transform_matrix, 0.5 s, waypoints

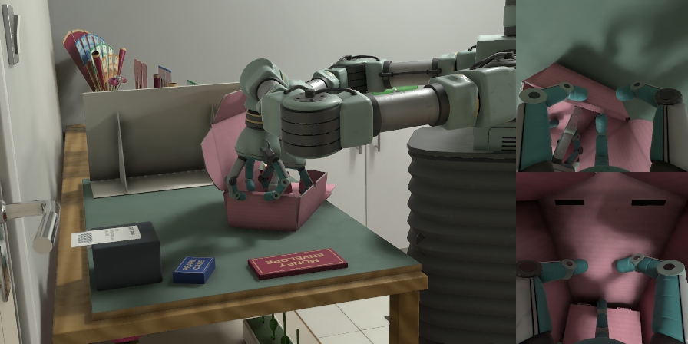R 515 40 27, 11 12 -99, -86 52 -3, 77, tips 0 -30 133, 26 15 133, -69 40 146. L 526 192 86, 15 -3 -99, 49 87 5, 43, tips 0 30 133, 26 -15 133, -25 -15 130. Base. Camera 90 1405 439, 32 -92 -23, -95 -32 -4
right matrix: -0.506 -0.856 0.107 0.515 -0.847 0.516 0.125 0.040 -0.162 -0.027 -0.986 0.027; gripper: 0.077; thumb: 0.000 -0.030 0.133; index: 0.026 0.015 0.133; middle: -0.069 0.040 0.146
left matrix: -0.860 0.488 0.150 0.526 0.490 0.871 -0.026 0.192 -0.143 0.051 -0.988 0.086; gripper: 0.043; thumb: 0.000 0.030 0.133; index: 0.026 -0.015 0.133; middle: -0.025 -0.015 0.130
base: 0.000 0.000 0.000

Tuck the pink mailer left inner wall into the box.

right matrix: -0.510 -0.854 0.107 0.515 -0.845 0.520 0.125 0.017 -0.162 -0.027 -0.986 0.042; gripper: 0.074; thumb: 0.000 -0.031 0.132; middle: -0.064 0.039 0.147
left matrix: -0.869 0.482 0.115 0.524 0.485 0.874 0.000 0.196 -0.100 0.056 -0.993 0.070; gripper: 0.056; middle: -0.038 -0.026 0.141
